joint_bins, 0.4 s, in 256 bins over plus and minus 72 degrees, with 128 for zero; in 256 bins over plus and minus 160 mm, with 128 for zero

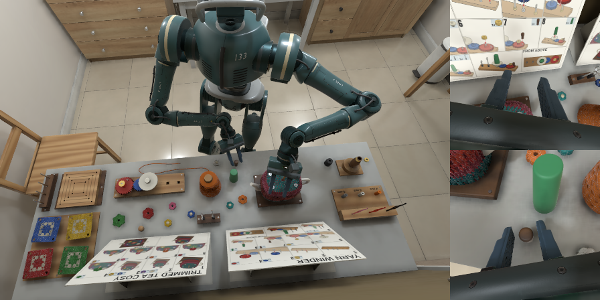R joints 42 13 -95 112 4 -74 -116, 328 106 44, 52 41 -75, 64 -77 2, 34. L joints 53 73 -58 129 -139 68 60, 485 294 230, 71 1 -71, 1 -100 -1, 40. Torso joints 446. Base. Camera 756 190 1052, -42 -13 -90, -26 96 -2

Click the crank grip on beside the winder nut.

128 128 128 128 128 128 128 0 128 128 128 128 128 128 128 92 128 128 128 128
